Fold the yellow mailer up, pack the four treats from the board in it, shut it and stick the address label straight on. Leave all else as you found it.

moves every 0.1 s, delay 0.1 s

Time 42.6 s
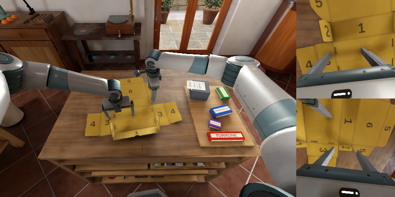C549 R504657394498599513485487598092e578578345 L457673366498599514599500515127e393561328 E491549

hold
hold
hold
R500500500
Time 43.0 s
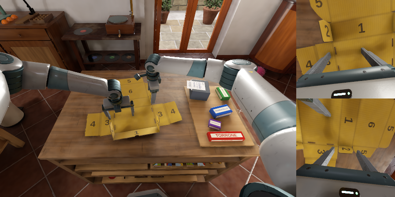C549 R503661394498599514485486598092e578580344 L457673366498599514599500515127e393561328 E491549

hold
R500500501
R500501501
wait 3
R499509500500500501500
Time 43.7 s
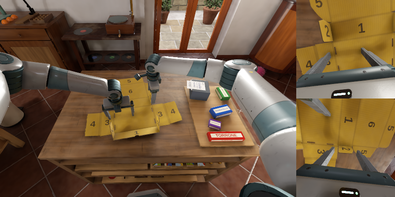C549 R504661394498599514485486598092e578580344 L457673366498599514599500515127e393561328 E491549

R499516500
R499518497
R500513494
R501507492
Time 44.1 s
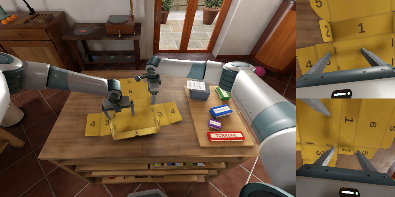C549 R503665394497599514485486598092e578583344 L457673366498599514599500515127e393561328 E491549

R502502491
R502495490
R502489489500499500495
R502484487
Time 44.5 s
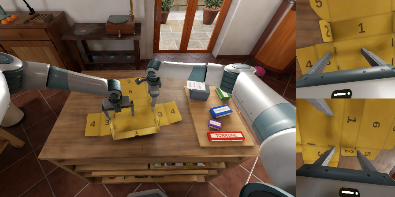C549 R504666392497599514485486598093e579584343 L457673366498599514599500515127e393561328 E491549

R502482483499500500491
R503482480e509489501
R503485475499500499490
R504488473500500499500
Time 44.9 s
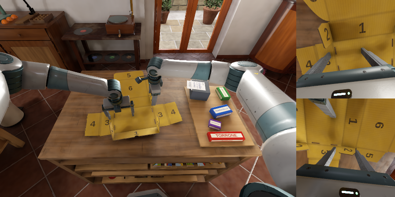C549 R504660388497599515485484598081e583581342 L457673365498599514599500514127e393561327 E491549

R504493471502499500487
R504499471503500501500
R504506471503500501489
R504510474503500500500
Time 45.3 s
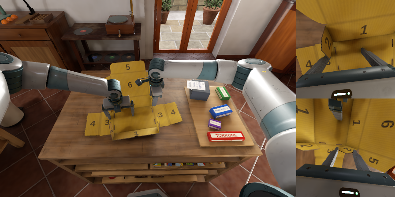C549 R505655380496598520485480597061e588578342 L457673366498599514599500514127e393561328 E491549

R504514476503500500494
R503516479
R503517483500500500497
R502515489
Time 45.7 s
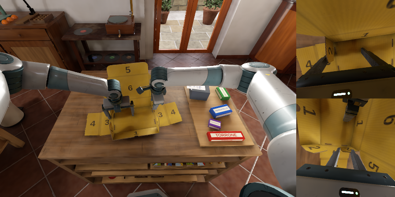C549 R506657373496597526486474595045e591581340 L457673366498599514599500514127e393561328 E491549

L497515497
L494507498
L487498498500498500473
L472496499e482492492
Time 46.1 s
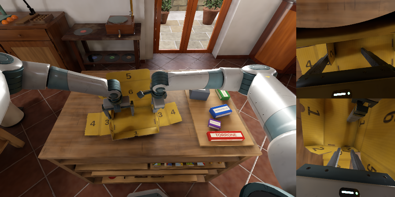C549 R506658370495596526486474595042e592582340 L457673366498599514599500514127e393561328 E491549

R500507501498500499500 L460496499500499500460
L466496499500500500460
L480498499500500500479
hold
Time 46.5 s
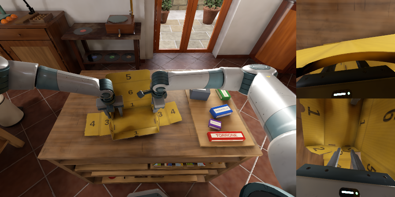C549 R507658369496597525485474596042e593582338 L448672365498599514599500516060e386558324 E491549

L499500500500500501460
L500500500500500501460
L500501500500500500479
hold
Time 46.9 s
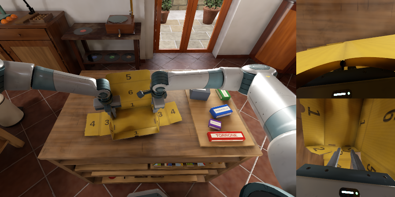C549 R507658369496597525485474596042e592582339 L446672365497599514599500515010e385558323 E491549

L500502499
L500503499
R500503500 L500505499
R501485499494500499500 L500510499
R502466495490500498522 L500514498
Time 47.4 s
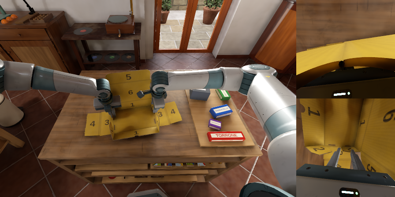C549 R507659369496597525485474596042e592582339 L446672365498599514599500515002e384558323 E491549

R504458480491500498500 L500515498
R507465462e510481501
R511480446e514490497 L499515498
R513492442501500500500
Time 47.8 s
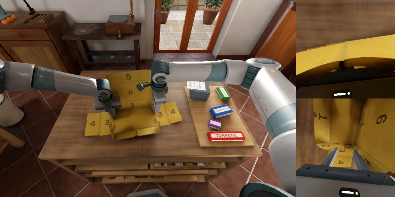C549 R507649366497598517485482597064e593576340 L446672366498599514599500515002e385559324 E491549

R511508451505500501500
R507520465509500502500
R504520481508500502500
R501513490
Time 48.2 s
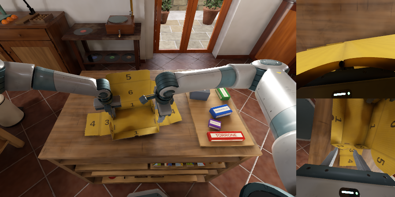C549 R511648348497598522485478596064e597578338 L446672366498599514599500515002e384559324 E491549

hold
hold
hold
hold
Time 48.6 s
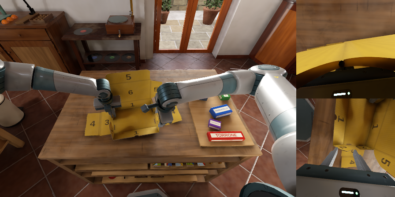C549 R511652345495597526485474595064e598581337 L446672366498599514599500515002e384559324 E491549

R499503502
R498506504500500499500
R497507507
R496504511
R496500517
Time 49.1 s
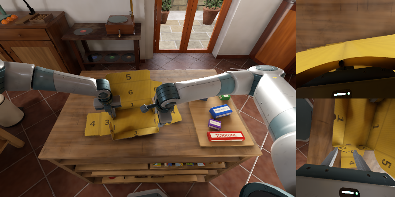C549 R511653347496597526485474595064e597582337 L446672366498599514599500515002e384559324 E491549

R495497522
R495498526499500500500
R494500528498500500500
R494504529496501499500
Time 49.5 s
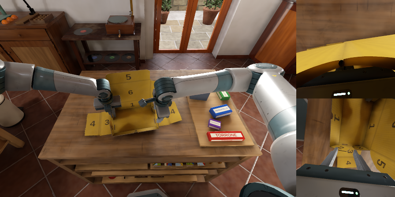C549 R509652353496597525485475596065e596580338 L446672366498599514599500515002e384559324 E491549

R494508529494501499500
R495512527491500498500
R495515523488500498500
R496517519486500498500
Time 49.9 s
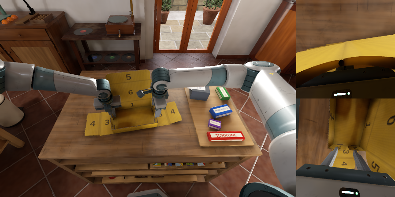C549 R508654362498599516485484598064e593579340 L446672366498599514599500515002e384559324 E491549

R497517515485500497500 L500514498
R498514509489500498500 L499508498
L499502499499500500530
L498500498
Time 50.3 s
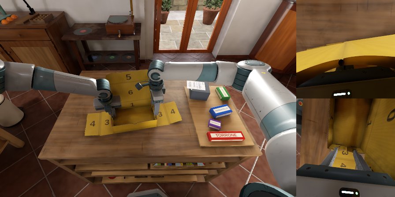C549 R507657366501600499484501599065e587579342 L446672366498599514599500515002e384559324 E491549

L498499498501500501500
L499495494507500502500
L501496488513500503500
L502497484518500503500e494504496
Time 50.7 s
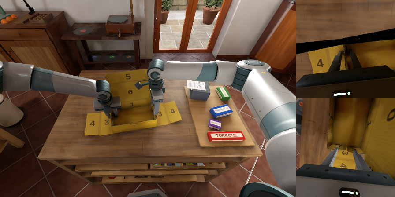C549 R507657366500600499484501599064e587579341 L445672364496598517599501515032e384559323 E491549

L503497483519500503468e494508496
L504498488515500502500e498510498
L505499494e500506500
L502501498
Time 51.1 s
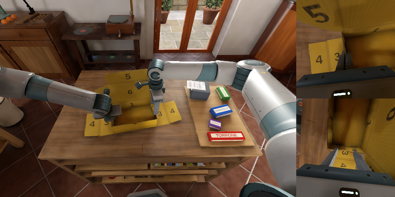C549 R507657366500600500484500599065e587579341 L446671359494593535599500516003e382560322 E491549

hold
L502503499
R503505500500501500460 L501506499
R508494498500503500460 L501510499
R515483496499506501460e514489498 L501514498
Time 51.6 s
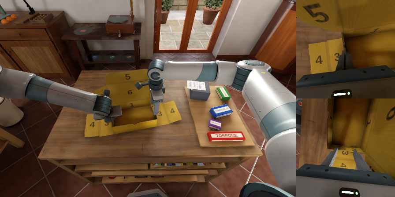C549 R507657366500600500484500599063e587579341 L446671359494593536599500516002e382561322 E491549

R518479495498512501471 L501515498
R520484497498517502500
R520494499497521502500
R521499502496523502500
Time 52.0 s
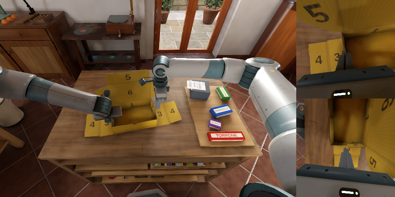C549 R512652365499600499495501600000e593576340 L446671360494592538599500516002e382561322 E491549

R521501502496523503500
R521502502496523503500
R521502502497523502500 L501515498499501500500
R521502502497523502500
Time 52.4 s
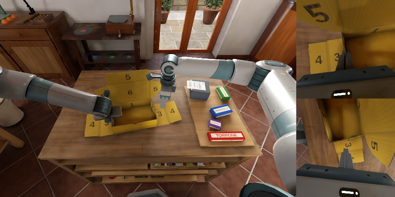C549 R519652365495600495521506598000e600577337 L446671360494592538599500516002e382561322 E491549

R521502502496523502500
R522503502496523502500
R522502502496523502500
R521502502497523502500
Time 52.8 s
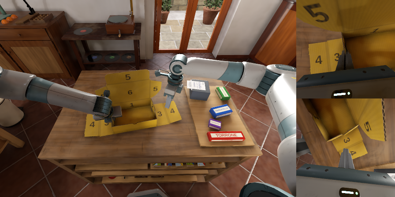C549 R526653366491599493546510588000e607579332 L446671360494592538599500516002e381561322 E491549

R521502502497523503500e521498487
R521502501497523503500e521499486
R521502502496523503500e520500486
R521502501496523502500e519501486
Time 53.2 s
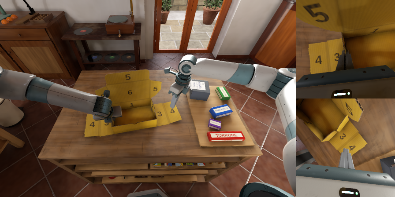C549 R533653366486599493567515573000e614579328 L446671360494592538599500516002e381562322 E491549

R521502502497523502500
R521502502497523502500
R521502501497522502500
R521502502496522502500
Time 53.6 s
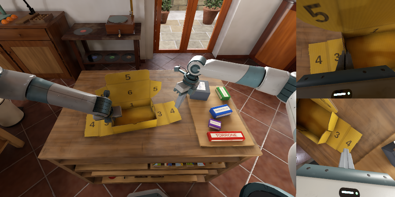C549 R539654366482598493581519555000e621579322 L446671360494592538599500516002e381561322 E491549

R520503502496523503500
R519504503496523503500
R517510506497520502500
R513515510498515501500
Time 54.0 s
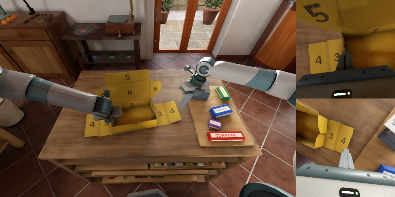C549 R546655367477597494593524529000e627579317 L446671360494592538599500516002e381562322 E491549

R507523516499510501500
R501528519
R499522515
hold
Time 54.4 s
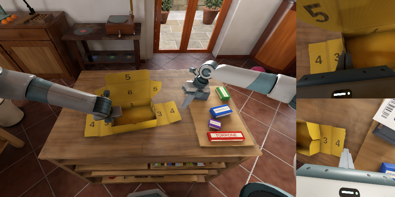C549 R550661371475597496596526515000e627582316 L446671360494592538599500516002e381562322 E491549

R499505503
hold
hold
hold
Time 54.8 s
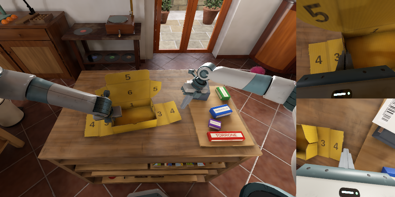C549 R549665373475597496596526515000e625584317 L446671360494592538599500516002e381562322 E491549

hold
R497513502500499499500
R494526504500498499500e488509507
R493527503
R492518501
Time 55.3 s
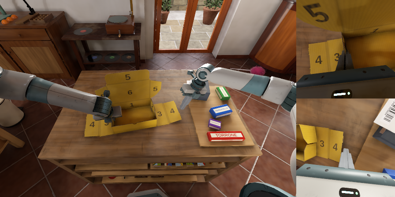C549 R549668374475597496596525515000e624585318 L446671360494592538599500516002e381562322 E491549

R490508499
R486501497500499501500
R480492496499499508500
R474482495497500515500
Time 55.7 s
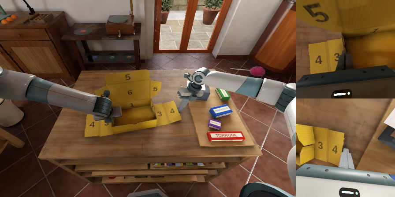C549 R546673374475597496595525516000e621587319 L446671360494592538599500516002e381562322 E491549

R469471494496500522500
R464463493495500525500
R458461492495500526500
R461460493495500525530
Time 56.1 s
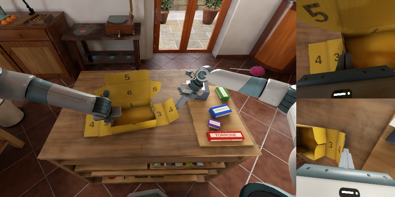C549 R538665373457590492589543516000e623588317 L446672360494592538599500516003e380562322 E491549

R466468494496500522500
R471479495496500519500
R475488496497500516500
R475493495497500514522
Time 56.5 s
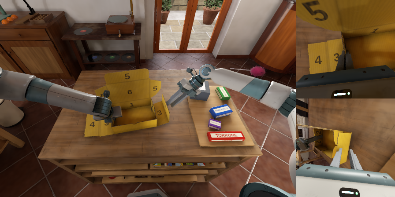C549 R527654371436576489575565513030e624590314 L446671360495592539599499516003e381562322 E491549

R469497494e490512503
R462502492e485509509
R458504491500500499500
R458505491501500495500
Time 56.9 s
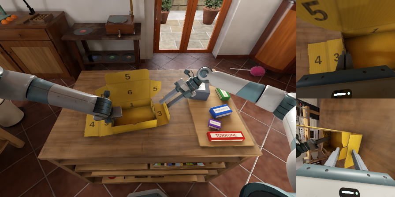C549 R518653369428568487567573512052e622594315 L446672360494592539599500516003e381562322 E491549

R464507492503500488500
R471510494504500483496
R480513496504500478500
R487516498505500477500
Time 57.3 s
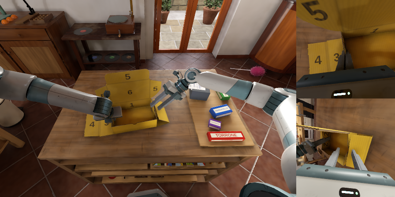C549 R506655367435575489574566513048e615593321 L446672360494592539599500516002e381562322 E491549

R492517499505500476500
R494519499505500477500
R496519499505500477500e461488525
R498520500504500477494
